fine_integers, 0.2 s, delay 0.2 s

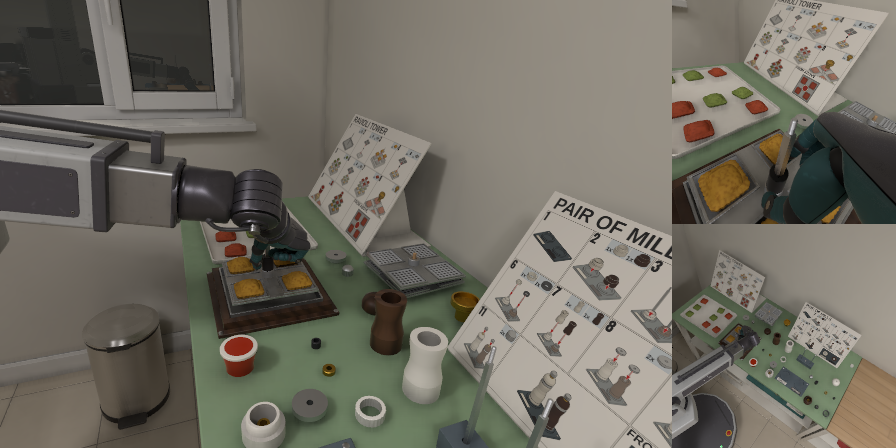R 573 216 81, -33 30 -89, 66 75 0, 18, tips 15 21 122, 15 74 123, 6 35 84, -9 30 75, -18 31 68. Base. Camera 651 -471 452, 6 92 -40, 100 -5 4
57305,21647,8080,-9595,-25240,-2314,1822,1544,2093,12218,1498,7366,12326,646,3464,8405,-851,3035,7500,-1796,3126,6767,0,0,0

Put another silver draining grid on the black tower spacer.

57262,21633,8421,-9595,-25240,-2315,1618,1498,2291,12217,1491,7276,12307,623,3623,8692,-851,3133,7743,-1768,3212,7006,3,-1,1
